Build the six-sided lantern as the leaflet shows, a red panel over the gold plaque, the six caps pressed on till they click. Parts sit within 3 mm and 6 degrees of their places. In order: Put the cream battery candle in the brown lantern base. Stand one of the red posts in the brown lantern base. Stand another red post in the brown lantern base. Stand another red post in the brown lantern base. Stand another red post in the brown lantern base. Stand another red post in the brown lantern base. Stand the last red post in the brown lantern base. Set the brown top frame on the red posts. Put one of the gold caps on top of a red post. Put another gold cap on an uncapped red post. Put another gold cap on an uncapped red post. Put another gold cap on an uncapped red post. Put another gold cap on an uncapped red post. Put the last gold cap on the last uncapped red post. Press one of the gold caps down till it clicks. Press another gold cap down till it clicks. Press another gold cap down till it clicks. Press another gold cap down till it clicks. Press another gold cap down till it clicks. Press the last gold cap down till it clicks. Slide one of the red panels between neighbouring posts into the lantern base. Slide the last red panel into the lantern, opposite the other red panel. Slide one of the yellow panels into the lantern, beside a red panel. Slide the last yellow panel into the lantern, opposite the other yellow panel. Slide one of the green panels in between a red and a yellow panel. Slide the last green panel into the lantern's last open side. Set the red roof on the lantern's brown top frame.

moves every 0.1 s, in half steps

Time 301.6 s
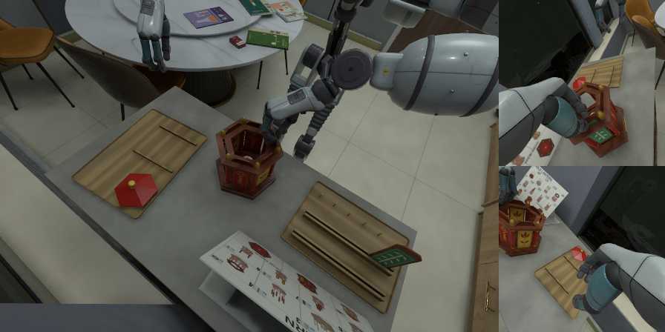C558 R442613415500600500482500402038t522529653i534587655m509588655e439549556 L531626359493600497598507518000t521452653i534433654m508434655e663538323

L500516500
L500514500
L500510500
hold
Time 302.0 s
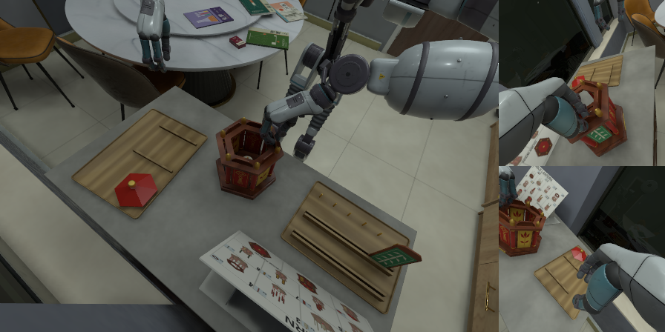C558 R442613415500600500482500402038t522529653i534587655m509588655e439549556 L531628359493600497598507518000t521452653i534433654m508434655e663540323

hold
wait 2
Lt501488496i498506498m500507496
L500498500t501500500i500501500m500501500
Lt500501500i500499500m500499500
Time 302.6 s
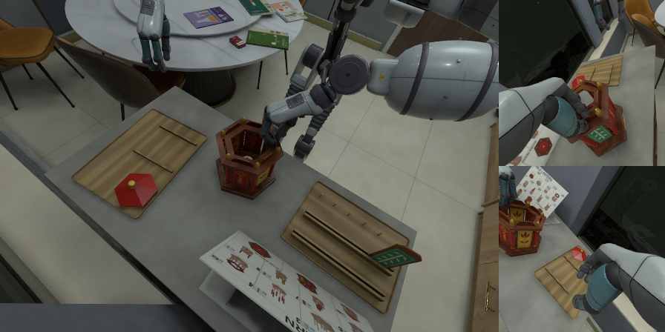C558 R442613415500600500482500402038t522529653i534587655m509588655e439549556 L531628358493600497598507518000t522452653i534432654m508434655e663540323

hold
Lt500500499i500499500m500499500
Li500499500m500499500
Lt500504500i500495500m499495500
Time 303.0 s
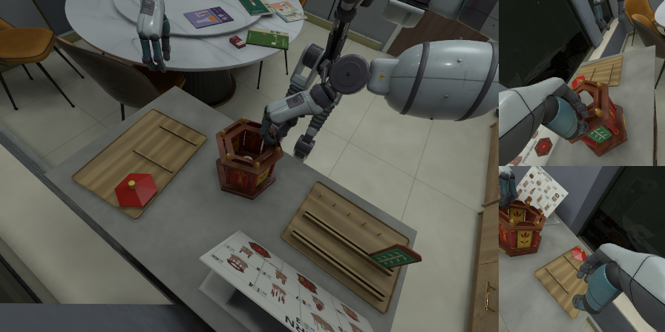C558 R442613416500600500482500402038t522529653i534587655m509588655e439549556 L531628358493600497598507518003t522455653i534431655m508432655e663540323

Lt500509500i500490500m500489499
Lt500510500
L500498500t500506500m501493500
L500490500t500502500e497484501
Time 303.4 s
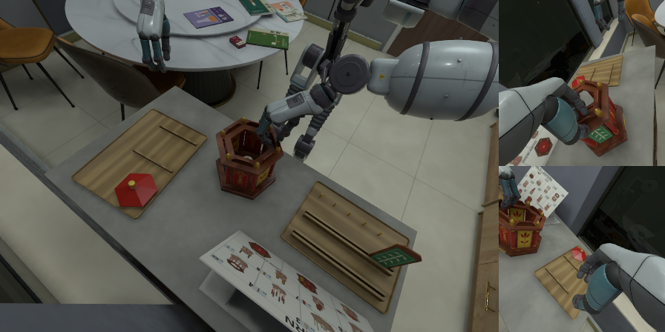C558 R442613416500600500482500402038t522529653i534587655m509588655e439549556 L531628358493600497598507518021t522463653i534422654m508422654e663540323

L500478500e501482503
L503462497e511476506
L513452488e526470511
L532452469500496500500e555470520
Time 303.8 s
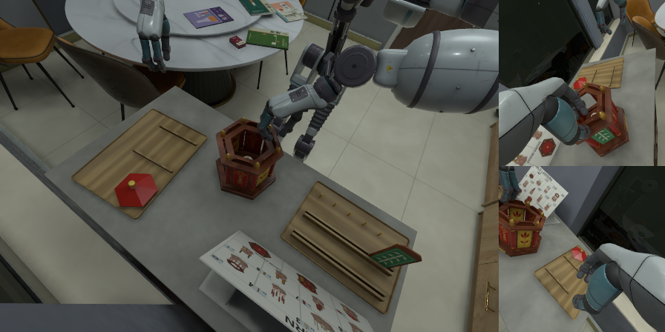C558 R442613415500600500482500402038t522529653i534587655m509588655e439549556 L532622358493600497598507518023t522464653i534421655m509421655e665535324

L552462449502490501500e579482528
L571472432502486501500e599498538
L581482423502482501500e605510544
L583486417500478500500e604516548
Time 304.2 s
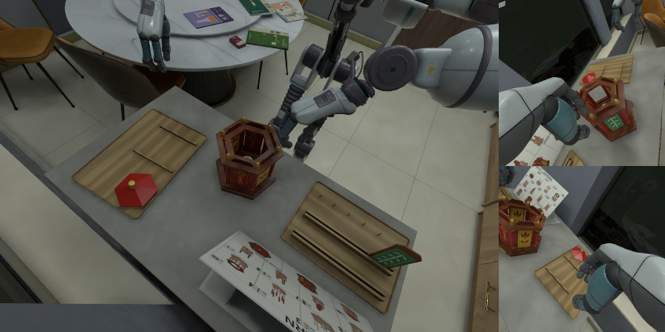C558 R442613416500600500482500402038t522529653i534587655m509588655e439550556 L545616345493600497596508527023t522464653i534421655m509421655e683534331

L583492417500476500500e597520550
L584500420501476498500e586528550
L582500419501474498500e580532550
L582500419500472500500e571528551
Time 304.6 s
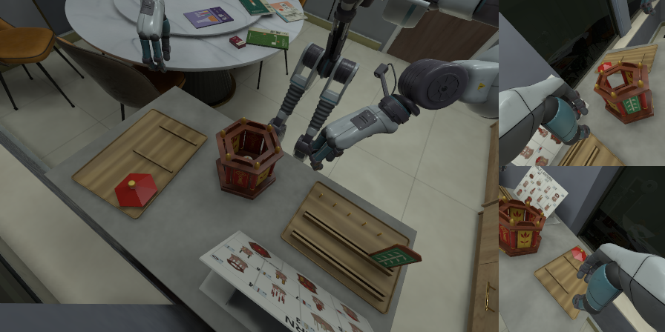C558 R442613415500600500482500402038t522529653i534587655m509588655e440549556 L561614329493600496590508542023t522464653i534421655m509421655e702539341

L585510418500472500500e567528550
L585508418500472500500e561526549
L584510420500472500500
L582506419500472500500
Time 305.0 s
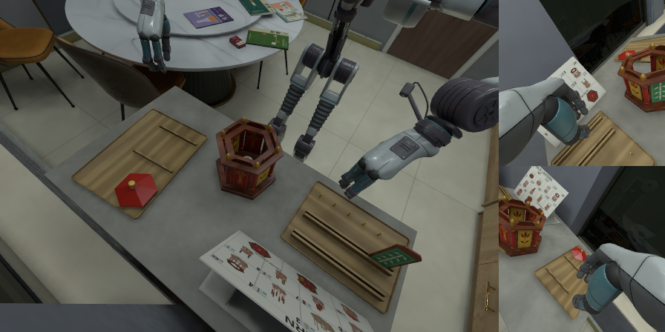C558 R442613415500600500482500402038t522529653i534587655m509588655e440549556 L578616312494600496580508559023t522464653i534421655m509421655e715545351

L582512419501472498500
L582516419501474498500
L582518419500476500500
L582520419498480499500
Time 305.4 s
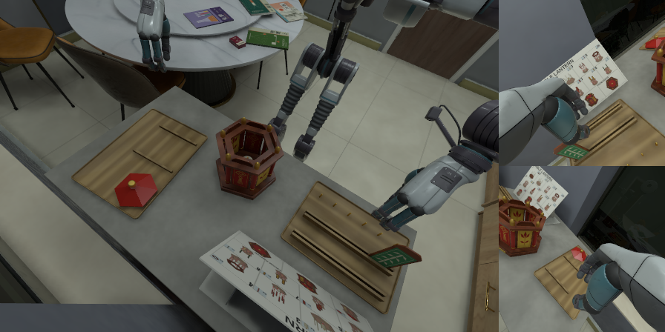C558 R442613416500600500482500402038t522529653i534587655m509588655e440549556 L593618298495600496570507571023t522464653i534421655m509421655e722550359

L580522420498482499500
L570524429498488499500
L560526441500492500500
L542524460
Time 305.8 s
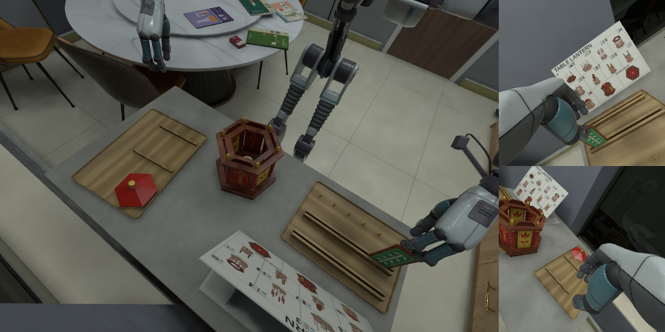C558 R442613416500600500482500402038t522529653i534587655m509588655e439549556 L608623283495600495562507578023t522464653i534421655m509421655e725552363

L526516475498498499500
L510508491
hold
hold
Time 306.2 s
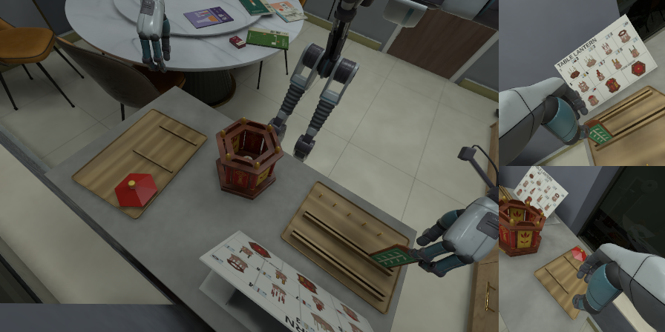C558 R442613416500600500482500402038t522529653i534587655m509588655e439549556 L613626279495600495561507579023t522464653i534421655m509421655e726552364

L501506498500498500500t500498500i500502500m501502500
L501514496t500495500i500505500m501505500
L503524497500498500500m500506500
L503530499500498500500t500496500i499505500m500506500
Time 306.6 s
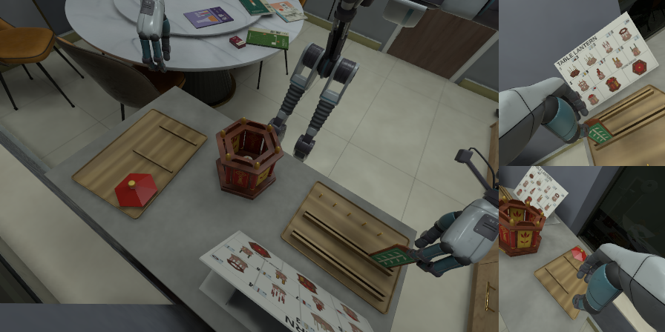C558 R442613415500600500482500402038t522529653i534587655m509588655e439549556 L613628278496600495560507580015t522460653i534424655m509425655e725552363

L501528498t500496500i499505500m500506500
L500520500i500505500m500506500
L498510499t500496500i500505500m500506500
Lt499496500i500505500m500506500
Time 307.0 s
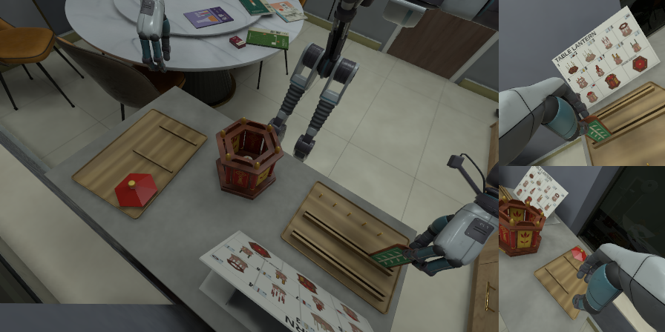C558 R442613415500600500482500402038t522529653i534587655m509588655e439549556 L613633278496600495559507580005t522456653i534430655m509432655e725552362

Lt499496500i500506500
Lt500496499i500502499m500503498
Lt502487495i499505497m499507495
Lt503477491i497508495m498511493
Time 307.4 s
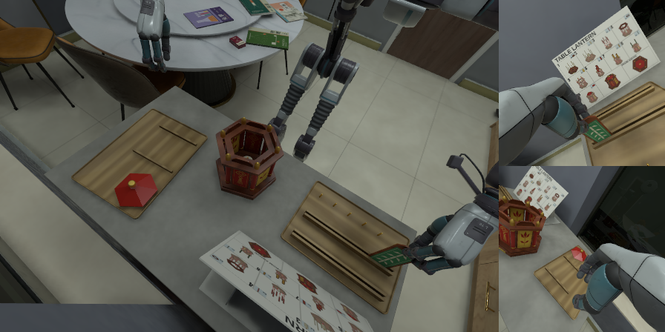C558 R442613416500600500482500402038t522529653i534587655m509588655e439549556 L613633278496600495559507580000t522454653i534433654m510434655e725552362

Lt503476490i497510495
L500494500i498511496m498512494
L500482500
L497468503i498511496
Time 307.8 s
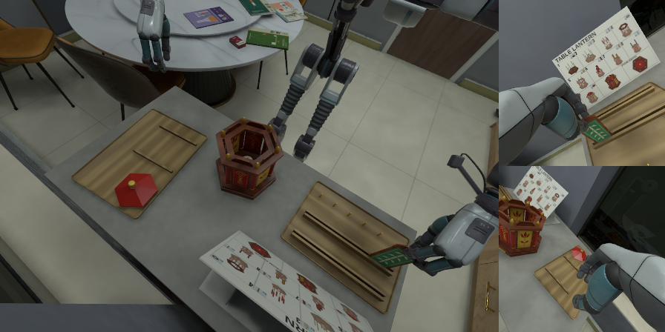C558 R442613415500600500482500402038t522529653i534587655m509588655e439549556 L613631278495600494560507580000t521453652i534434654m508434654e725552363

L494456506
L480452514
L459450526500502500500
L437452539501506498500
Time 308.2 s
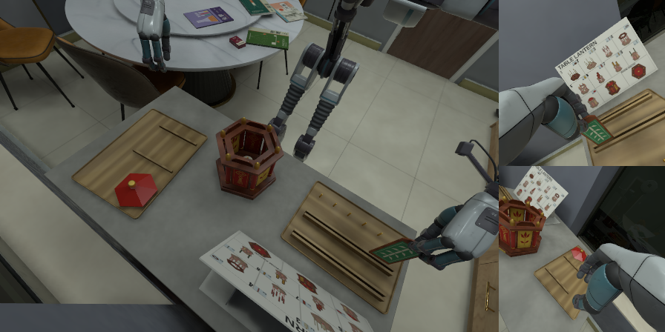C558 R442613416500600500482500402038t522529653i534587655m509588655e439549556 L609622281495600494560507580000t521453652i533434654m508434654e725551363

L422448546501510498500
L413448552500514500500
L411448553500514500500e465478460
L410450555500516500500e460468456
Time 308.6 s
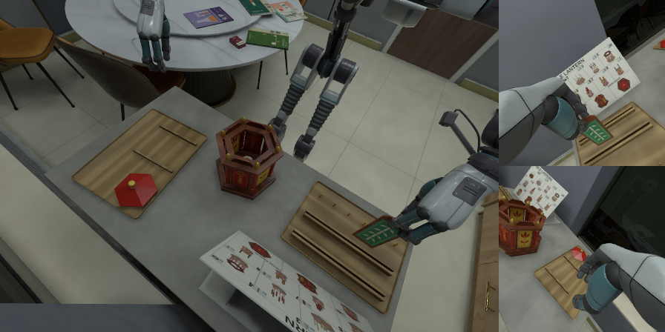C558 R442613415500600500482500402038t522529653i534587655m509588655e439549556 L593612291495600494566507575000t521453652i533434654m508434654e719548356

L410448555502518501500
L411450553502518501500
L410452555502520501500
L410456555500520500500
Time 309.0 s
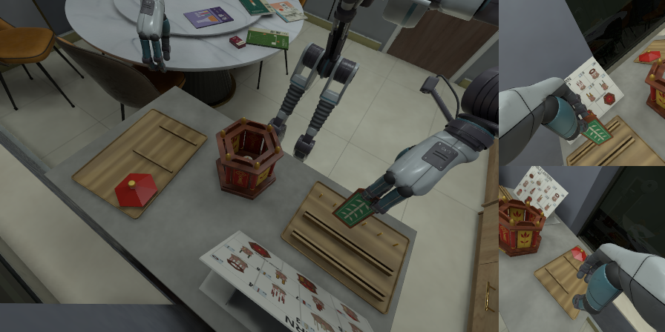C558 R442613415500600500482500402038t522529653i534587655m509588655e439549556 L575602301495600495575507566000t521453652i533434654m508434654e710542347

L410456557500520500500
L410456557500520500500e433456457
L408456556502522501500e432454459
L408456554502522501500e427454461
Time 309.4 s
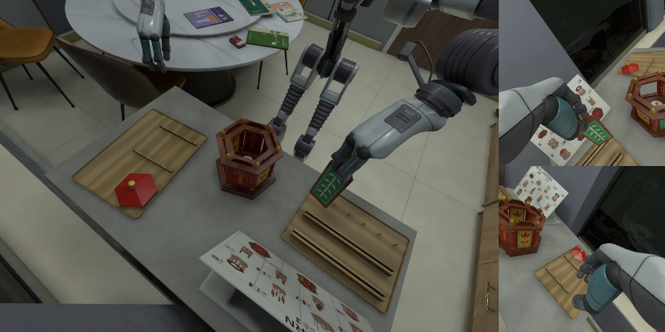C558 R442613415500600500482500402038t522529653i534587655m509588655e439549556 L556594313494600496584507555000t521453652i533434654m508434654e697533338

L408462556500520500500e422462462
L406460555499520502500e419460465
L407464558500520500500e414460467
L405464557502520501500e413460471
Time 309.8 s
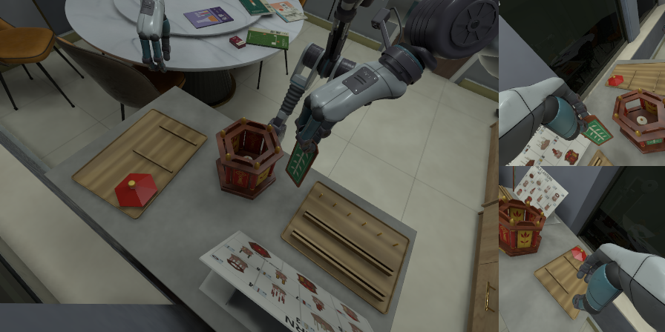C558 R442613415500600500482500402038t522529653i534587655m509588655e439549556 L538586324494600497590507542000t521453652i533434654m508434654e680525331

L405470557502518501500e408464473
L405474557499516502500e406468477
L404476559499516502500e405468481
L404482559500514500500e397468484
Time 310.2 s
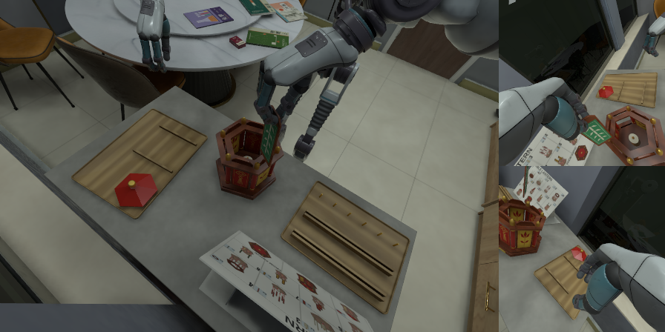C558 R442613415500600500482500402038t522529653i534587655m509588655e439550555 L519581336494600498595506531000t521453652i533434654m508434654e661518326

L402488560500514500500e394472488
L410504555499510502500e402484490
L422520546501506503500e413496492
L444520533
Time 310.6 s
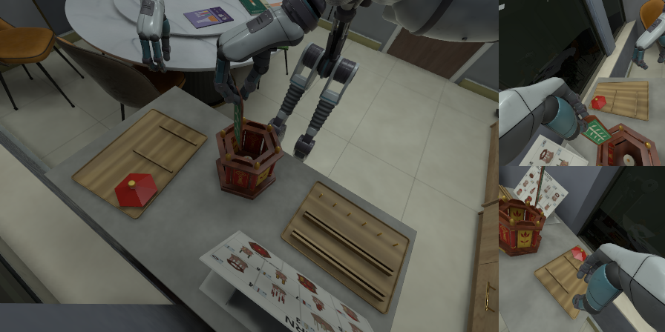C558 R442613416500600500482500402038t522529653i534587655m509588655e439550556 L500581347494600499597506524000t521453652i533434654m508434654e641514324

L467522520t502478491m500512494
L487514508499500502500
L497508503
hold
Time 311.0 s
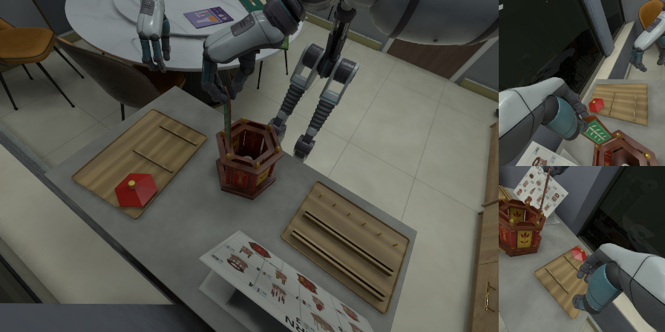C558 R442613415500600500482500402038t522529653i534587655m509588655e439550556 L496584349494600499597507524000t521453652i533434654m509434654e635515323

hold
hold
hold
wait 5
L498506499500502500500
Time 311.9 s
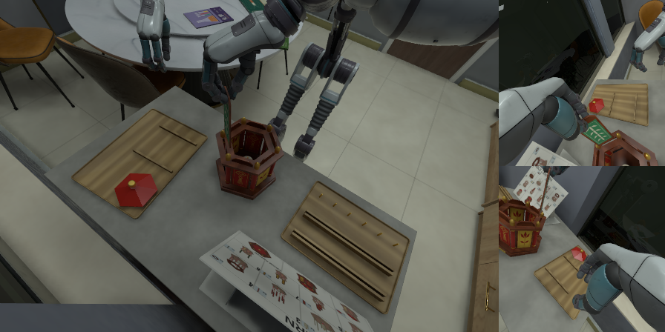C558 R442613416500600500482500402038t522529653i534587655m509588655e439550556 L496584350493600499597507524000t521453652i533434654m509434654e635515323

L496512499500504500500
L494520500500506500500
L494522500500506500500
L494524500500504500500
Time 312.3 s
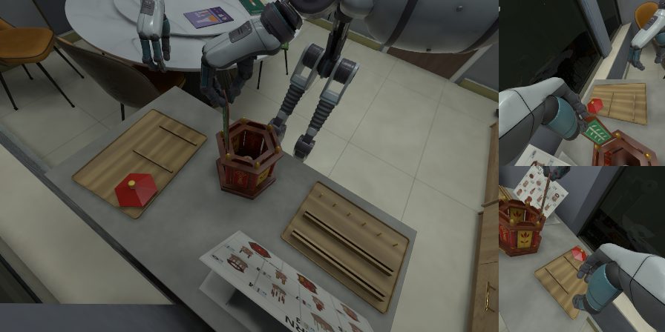C558 R442613415500600500482500402038t522529653i534587655m509588655e439550556 L495587350493600499598507521000t521453652i533434654m509434654e634517323

L496522499500504500500
L498518499
L500516500
L500518500e498502499
